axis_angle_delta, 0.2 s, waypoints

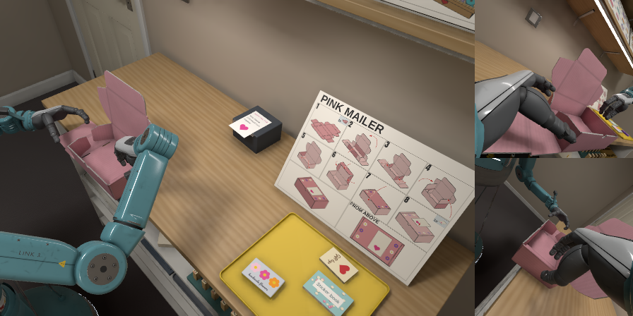R 495 -131 915, -1 20 -98, -6 98 20, 39, tips 15 20 124, 21 74 125, 4 74 125. L 461 156 900, 15 -98 -14, -98 -13 -16, 91, tips 15 13 123, 21 -94 126, 4 -92 126. Base. Camera 240 -815 1630, 49 51 -71, 72 -69 0

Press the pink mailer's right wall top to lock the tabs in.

right position: 0.1 -1.0 -0.1; rotation: -1.00 -0.10 0.00 9.2; gripper: 3.9; thumb: 0.0 -0.1 0.0; index: 0.0 0.0 0.0; middle: 0.0 0.0 0.0
left position: 0.0 0.0 0.0; rotation: 0.25 -0.06 0.97 0.5; gripper: 7.4; thumb: 0.0 -1.0 0.2; index: 0.0 0.4 0.0; middle: 0.0 0.5 0.0
base: 0.1 0.0 0.0
